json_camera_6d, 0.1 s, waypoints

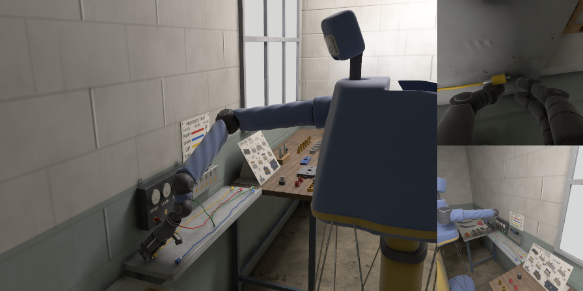R -292 447 1636, -57 76 31, -45 2 -89, 21, tips 0 -22 177, 15 21 178, -15 20 178. Base. Camera 841, -4 -97 -24
{"arm": {"position": [-0.292, 0.447, 1.636], "rotation": [0.683, 0.650, -0.333, -0.454, 0.021, -0.891], "gripper": 0.021, "thumb": [0.000, -0.022, 0.177], "index": [0.015, 0.021, 0.178], "middle": [-0.015, 0.020, 0.178]}, "base": [0.000, 0.000, 0.000]}

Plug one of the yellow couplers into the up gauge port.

{"arm": {"position": [-0.282, 0.449, 1.631], "rotation": [0.694, 0.646, -0.317, -0.434, 0.024, -0.901], "gripper": 0.022, "thumb": [0.000, -0.024, 0.177], "index": [0.015, 0.021, 0.178], "middle": [-0.015, 0.021, 0.178]}, "base": [0.000, 0.000, 0.000]}
